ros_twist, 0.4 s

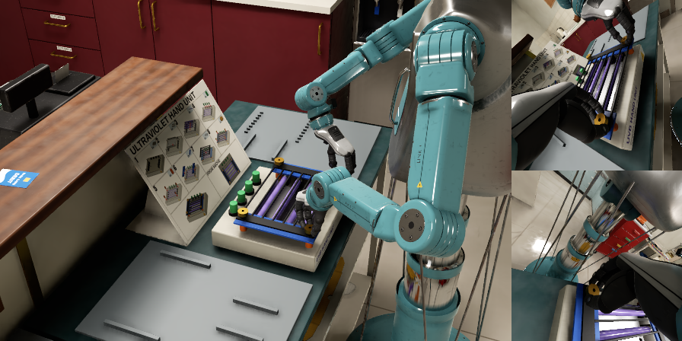R 285 -47 117, 0 -1 -100, -88 47 0, 18, tips 15 31 124, 24 63 125, 6 64 124. L 284 204 117, 1 1 -100, -75 66 0, 17, tips 15 -31 123, 24 -63 125, 6 -63 124. Base. Camera -67 1319 1070, 33 -76 -56, -92 -39 -2

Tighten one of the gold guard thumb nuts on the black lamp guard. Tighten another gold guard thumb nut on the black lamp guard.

right_twist: {linear: {x: -0.002, y: -0.001, z: 0.000}, angular: {x: -0.02, y: 0.00, z: -1.99}}
right_gripper: {position: 0.003}
right_thumb: {thumb_x: -0.003, thumb_y: -0.011, thumb_z: 0.007}
right_index: {index_x: 0.001, index_y: 0.003, index_z: 0.003}
right_middle: {middle_x: 0.001, middle_y: 0.002, middle_z: 0.002}
left_twist: {linear: {x: 0.001, y: 0.008, z: -0.001}, angular: {x: 0.03, y: 0.00, z: -1.96}}
left_gripper: {position: 0.002}
left_thumb: {thumb_x: -0.005, thumb_y: 0.027, thumb_z: 0.016}
left_index: {index_x: 0.001, index_y: -0.012, index_z: 0.007}
left_middle: {middle_x: -0.001, middle_y: -0.011, middle_z: 0.008}
cmd_vel: {linear: {x: 0.000, y: 0.000}, angular: {z: 0.000}}
